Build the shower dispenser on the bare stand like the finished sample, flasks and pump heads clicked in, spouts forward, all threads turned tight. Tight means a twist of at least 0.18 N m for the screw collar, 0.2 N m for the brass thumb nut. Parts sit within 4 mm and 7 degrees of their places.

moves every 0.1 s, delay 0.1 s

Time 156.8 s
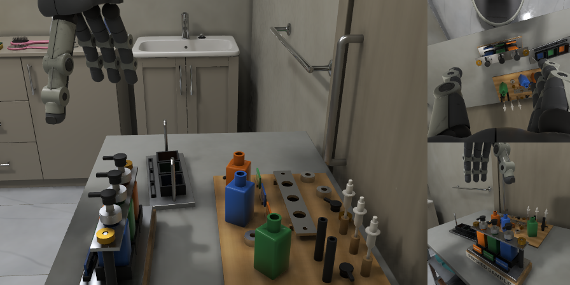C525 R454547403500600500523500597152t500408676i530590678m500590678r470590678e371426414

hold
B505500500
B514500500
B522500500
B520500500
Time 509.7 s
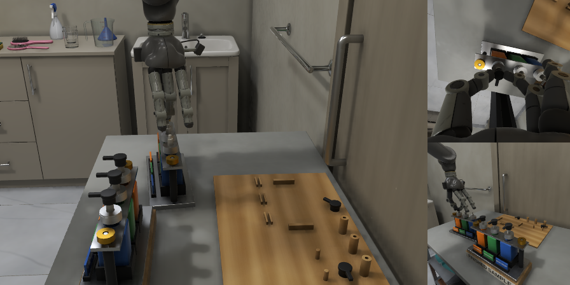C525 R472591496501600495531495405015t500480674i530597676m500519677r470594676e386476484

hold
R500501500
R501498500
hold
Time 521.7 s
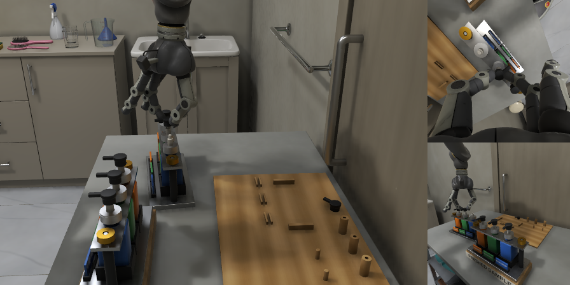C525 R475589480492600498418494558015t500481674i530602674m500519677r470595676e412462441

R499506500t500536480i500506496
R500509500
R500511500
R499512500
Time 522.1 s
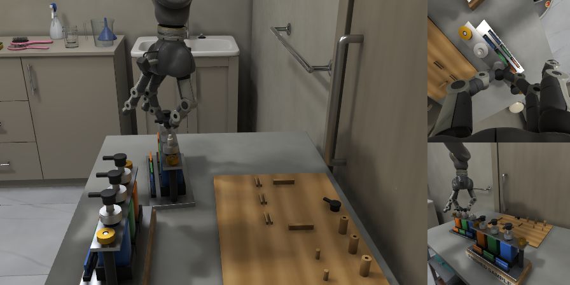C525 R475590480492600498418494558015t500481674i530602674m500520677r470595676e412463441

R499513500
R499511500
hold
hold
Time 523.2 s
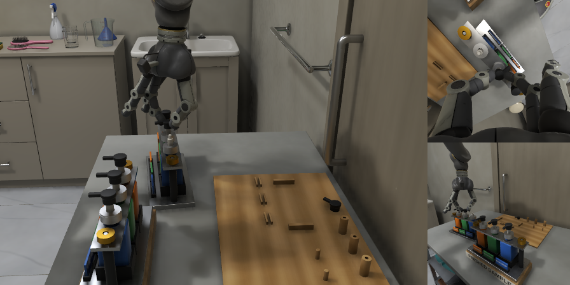C525 R475591480492600498418494557015t500481674i530603674m500520677r470595676e413463441

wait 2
R500499500t500529486i500504497m500456475
R500500500t500510496i500502499m500483494
Rt500499500i500501500m500501500
Rt500498500m500502500
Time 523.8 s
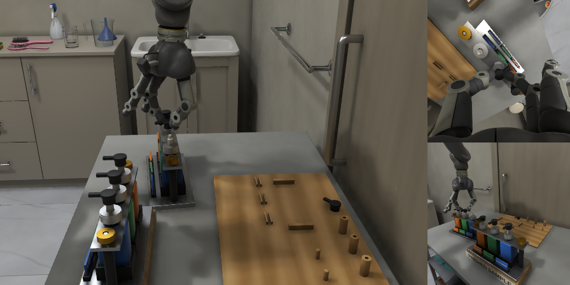C525 R475591480492600498418494557017t500480675i530602674m500520677r470595676e412463441

R500500500t500497500m500502500
R500498500t500496500i500499500m500503500
R500493500t500489500i500511493m500510500r500514493
R503487498500501499500i500514491m500509500r500517491
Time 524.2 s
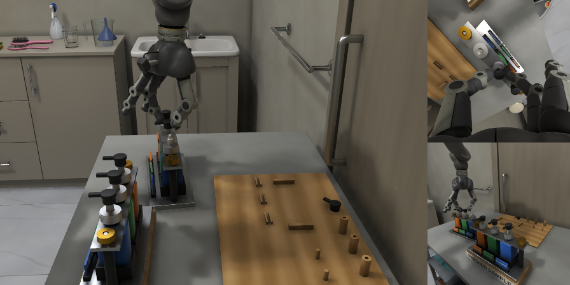C525 R475590480492600498418494558024t500476675i530602674m500524678r470595676e412463441

R512482494501504499500i500513491r500517490
R524480490502508499500t500496501i500508494r500516489
R540487484502513498500i500508493r500513490
R550496478503517497500i500508493r500510492
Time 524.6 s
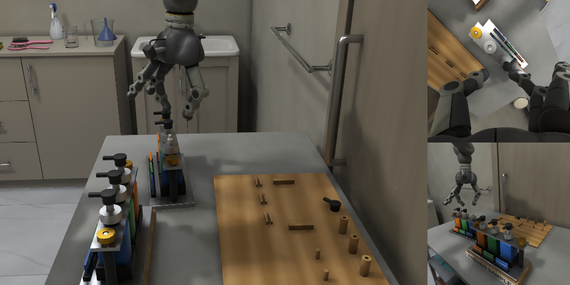C525 R483582477494600501424495565041t500467675i530617663m500532678r470617663e411461439

R555500476503519496500i500505496e522514497
R556500474503519495500r500503498e523516498
R556500473503519495500i500505496e524518496
R557500472502519495500e525520495
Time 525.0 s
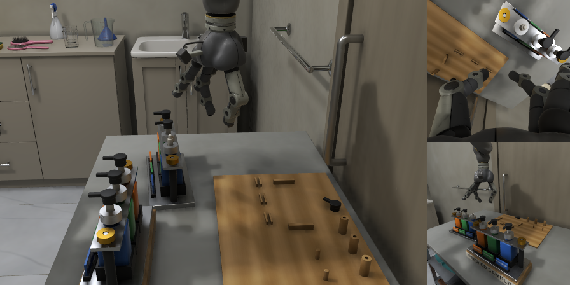C525 R507582466500600506445495583042t500466676i530623659m500532678r470624657e421468437

R557501472502519494500e526522495
R557505472502519494500e527525496
R556518472501519494500
R557532473500519494500
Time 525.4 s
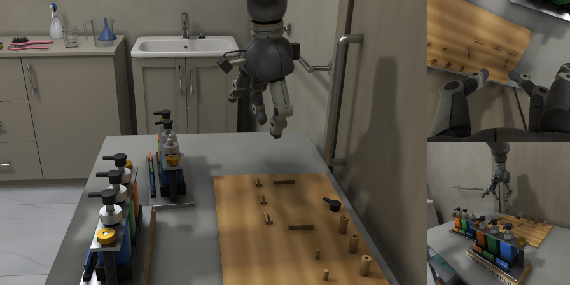C525 R532583454508599507471496596042t500466676i530623658m500532678r470625657e433478435

R556542477500518494500
R553546483500517494500
R545547490500515494500
R536546499500513494500
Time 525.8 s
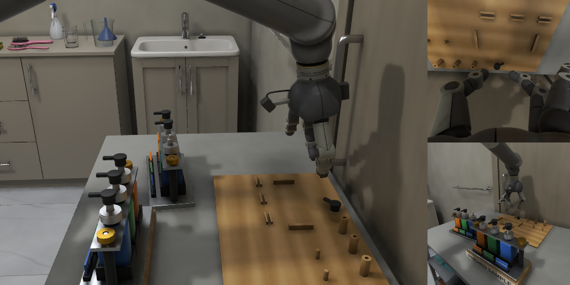C525 R556602444516599503498497600042t500466676i530623658m500532678r470624657e449501434

R524538503500509496500
R512528505500504497500
R505517503
R501508502
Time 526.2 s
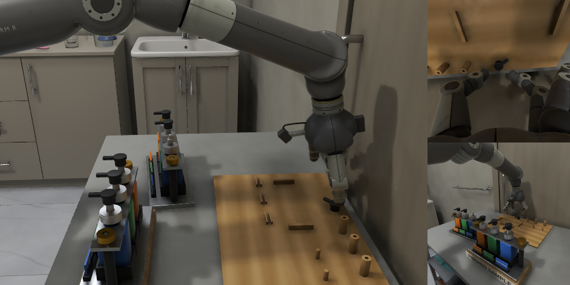C525 R565617445520598501509497600042t500466676i530623659m500532678r470624657e456522435

hold
hold
hold
hold
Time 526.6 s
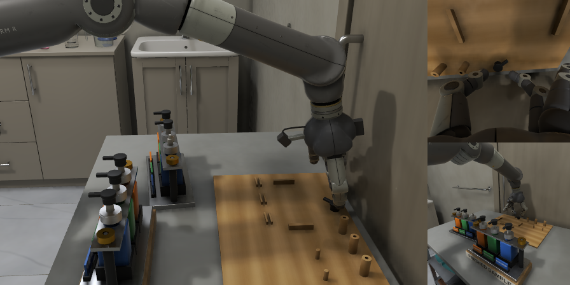C525 R565618445521598501509497600042t500466676i530623659m500532678r470624657e456523435

R500501500
hold
hold
hold
R500507499t500505500m500496500
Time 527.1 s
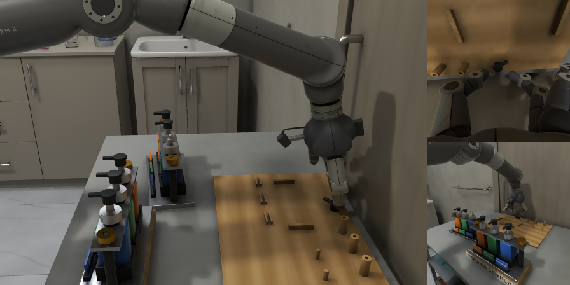C525 R565618445521598501509497600042t500466676i530623659m500532678r470624657e456523435

R500514499
R500515499t500505500
R500509500t500505500m500496501
R499504500t500505500m500496501
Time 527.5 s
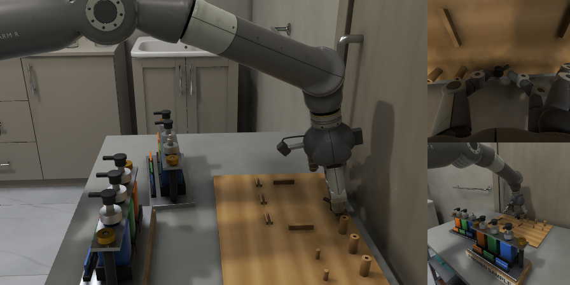C525 R565623445521598501509497600034t500471676i530623659m500528678r470624657e457526435

Rt500505500m500495500
Rt500505500m500494500
Rt500505500m500494500
Rt500505500m500495500
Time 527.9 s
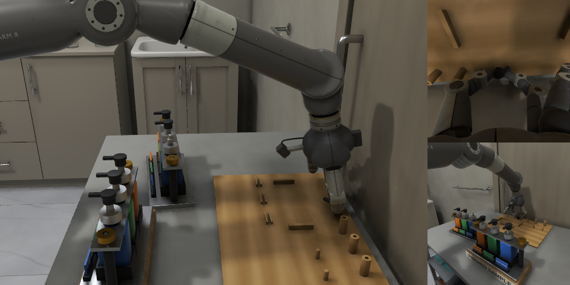C525 R565624445521598501509497600023t500476676i530623659m500522678r470624657e457526435

Rt500501500m500499500
R500497500t500504498i500500499m500492497r500499501
R500493500t500508496i500497503m500486494r500495504
R500488500t500512495i500493506m500481492r500492507
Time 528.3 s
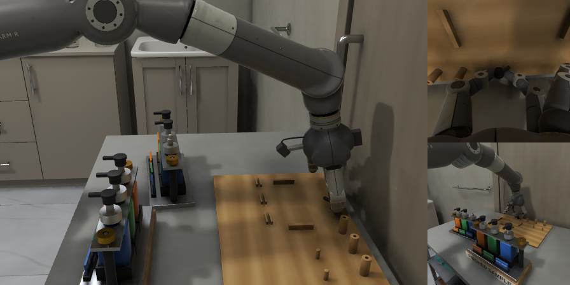C525 R565623445521598501509497600019t500478676i530621660m500520678r470624658e457526435

R500485500t500511496i500492506m500483493r500492506
R500490500i500491506r500492506
R500497500i500493505r500492506
Ri500492505r500492505
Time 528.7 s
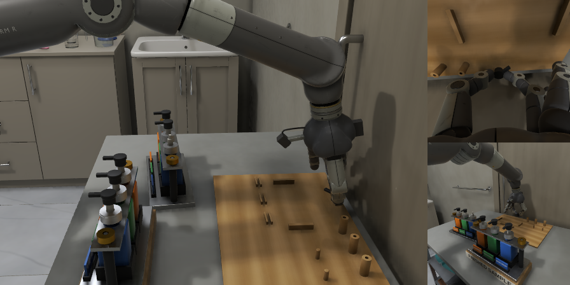C525 R565618445521598501509497600018t500479675i530611667m500520678r470614665e456523435

Ri500492505r500492505
R499499499t500515495i500494503m500477491r500494504
R495493497500499500500t500527488m500460479r500495503
R490486496500497500500t500538478i500497501m500446462r500496502
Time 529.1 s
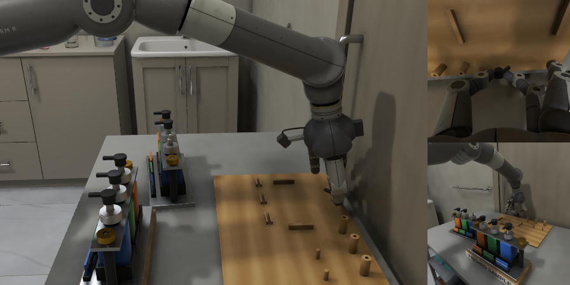C525 R565618445521598501509497600017t500479675i530603672m500519678r470606671e456523435

R480475497500493500500i500495502m500445462
R470468499500489500500t500538478i500494503m500445461r500496502
R464463502500488500500i500494503r500495502e475442499
R458460505500486501500t500537479r500495502e470444499
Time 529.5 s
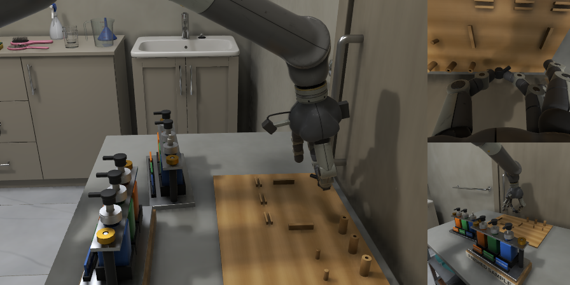C525 R555606444522598504496497600015t500481675i530598674m500519677r470601673e450504434

R454459510500484501500r500495502
R448461514500483501500
R443465516500481501500
R441476518499480502500
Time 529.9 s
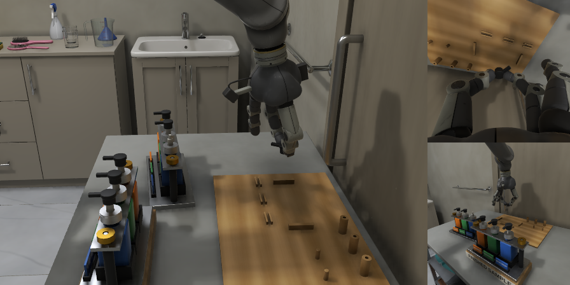C525 R533589449521597509472497596015t500481675i530596676m500519677r470596676e435479432

R440489518499480502500
R440498518500480502500
R441500517500480501500
R441499517500480501500e469479495
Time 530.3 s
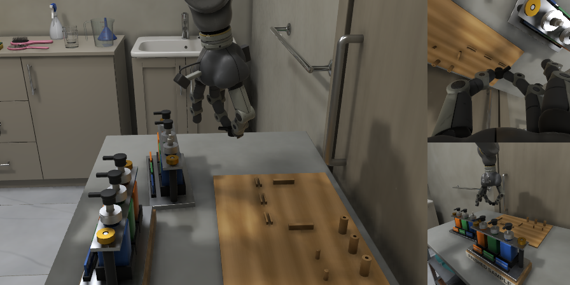C525 R507585457517598514444498583015t500481675i530595676m500519677r470595676e418463428

R441500516500480501500e470482495
R448500514500482502500e474486494
R458500510500485502500e479490495
R472500506500490501500
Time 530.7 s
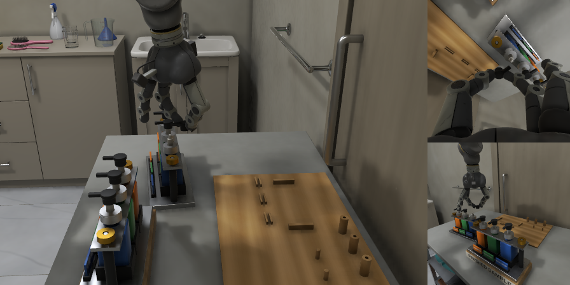C525 R483585464512598517423498564015t500481675i530595676m500519677r470595676e404455425

R486501503500495501500
R495500501
hold
hold
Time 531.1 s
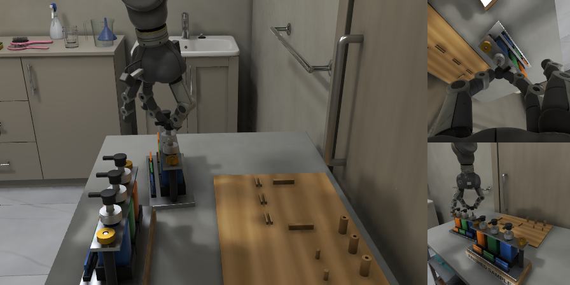C525 R477585465510598518419498558015t500481675i530595676m500519677r470595676e400453424

R500500501
hold
hold
hold
hold
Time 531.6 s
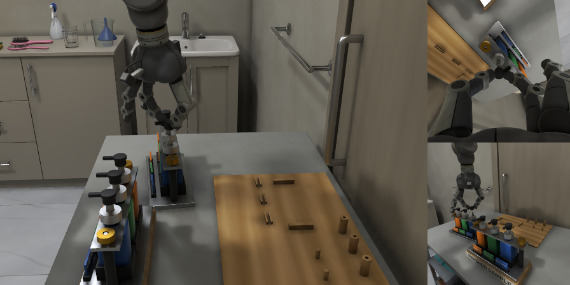C525 R477585465510598518419498558015t500481675i530595676m500519677r470595676e400453424

hold
R500505499502500501500
R500510498503500502500
R501510498
R501508499
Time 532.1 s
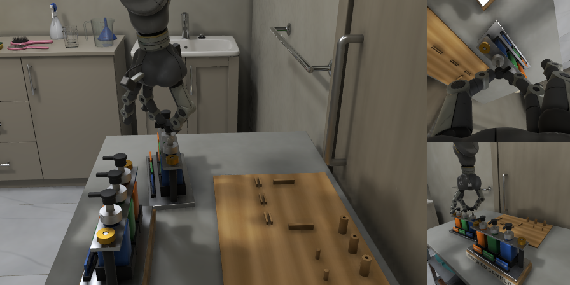C525 R477587465509598520419495558015t500481675i530595676m500519677r470595676e402454424

R499506500
R499504499
hold
R500503500
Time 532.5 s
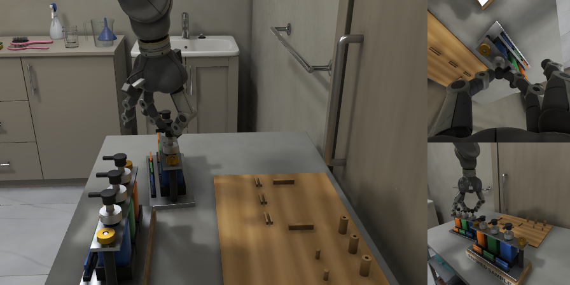C525 R477589464509597521419495558015t500481675i530595676m500519677r470595676e404455424

hold
hold
R500506500
R500510500
